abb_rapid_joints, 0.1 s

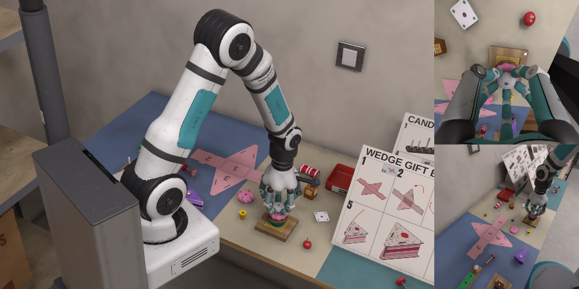R joints -1 27 126 0 27 -153, 475 11 85, 0 0 -100, -90 44 0, 31, tips 0 -25 147, 24 -8 147, 14 19 146, -13 18 147, -23 -8 147. Torso joints 738. Base. Camera -401 -798 1190, 50 62 -60, 78 -62 1
MoveAbsJ [-1.5,27.3,126.0,0.0,26.6,-152.6], vmax, fine, tool0;
g_MoveTo 31.1;
Set_thumb [0.0,-25.2,146.7];
Set_index [24.2,-7.7,147.0];
Set_middle [13.6,18.7,146.3];
Set_ring [-13.2,18.1,147.4];
Set_little [-23.0,-7.8,146.8];
Set_torso [738.3];
Set_base [0.0,0.0,0.0];

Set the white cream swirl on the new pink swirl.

MoveAbsJ [-1.4,27.9,125.8,0.0,26.1,-152.7], vmax, fine, tool0;
g_MoveTo 16.7;
Set_thumb [0.0,-16.1,142.5];
Set_index [10.2,-4.3,140.9];
Set_middle [6.9,9.3,140.7];
Set_ring [-5.8,5.5,141.0];
Set_little [-9.4,-3.0,140.2];
